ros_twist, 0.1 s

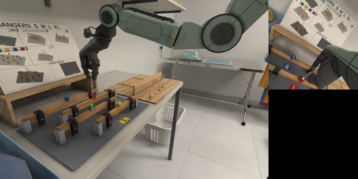R 742 221 172, 0 1 -100, 100 -4 0, 7, tips 19 38 148, 21 75 151, 8 52 89, -13 48 79. Base. Camera 219 607 346, 56 -75 -36, -80 -60 2

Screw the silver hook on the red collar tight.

twist: {linear: {x: 0.000, y: 0.000, z: 0.000}, angular: {x: 0.00, y: -0.02, z: -1.09}}
gripper: {position: 0.005}
thumb: {thumb_x: 0.000, thumb_y: 0.000, thumb_z: 0.000}
index: {index_x: -0.008, index_y: 0.011, index_z: 0.003}
middle: {middle_x: 0.000, middle_y: 0.000, middle_z: 0.000}
ring: {ring_x: 0.000, ring_y: 0.000, ring_z: 0.000}
cmd_vel: {linear: {x: 0.000, y: 0.000}, angular: {z: 0.00}}
